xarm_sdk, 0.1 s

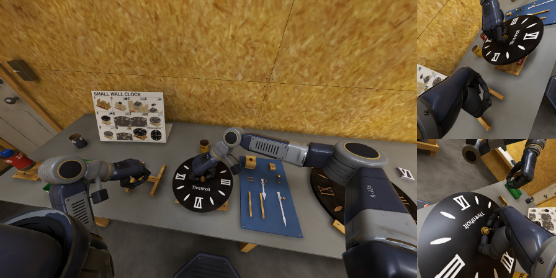R 404 80 106, -1 3 -100, -37 93 3, 13, tips 18 27 107, 17 67 108, 7 43 74, -10 40 66, -22 39 60. L 331 303 144, 0 0 -100, -82 57 0, 0, tips 17 -40 106, 19 -52 108, 7 -44 68, -10 -41 60, -22 -40 55. Base. Camera 114 13 635, 70 10 -70, 15 -99 0
right.set_servo_cartesian([404.2, 80.4, 106.5, 178.5, 0.2, -158.2])
right.set_gripper_position(116)
right.move_thumb(17.7, 27.0, 106.6)
right.move_index(17.2, 67.0, 108.1)
right.move_middle(6.6, 43.3, 73.8)
right.move_ring(-9.6, 40.0, 65.8)
right.move_little(-21.6, 38.7, 59.5)
left.set_servo_cartesian([331.0, 303.1, 143.8, -179.8, -0.1, -124.6])
left.set_gripper_position(0)
left.move_thumb(17.0, -39.9, 105.9)
left.move_index(19.3, -51.5, 107.6)
left.move_middle(6.7, -43.7, 67.7)
left.move_ring(-9.8, -41.1, 60.4)
left.move_little(-21.8, -39.8, 54.7)
base.move(0.0, 0.0, 0.0)

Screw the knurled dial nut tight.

right.set_servo_cartesian([404.4, 80.0, 105.9, 178.5, 0.1, -155.7])
right.set_gripper_position(119)
right.move_thumb(18.0, 26.8, 106.5)
right.move_middle(6.6, 43.6, 73.6)
right.move_ring(-9.7, 40.2, 65.4)
right.move_little(-21.3, 39.2, 59.1)
left.set_servo_cartesian([331.0, 303.0, 143.7, -179.8, -0.1, -124.6])
left.set_gripper_position(5)
left.move_thumb(17.4, -41.0, 105.1)
left.move_index(20.1, -49.4, 106.5)
left.move_middle(6.7, -43.8, 67.2)
left.move_ring(-9.9, -41.0, 60.5)
left.move_little(-21.2, -40.2, 54.2)
base.move(0.0, 0.1, 0.0)
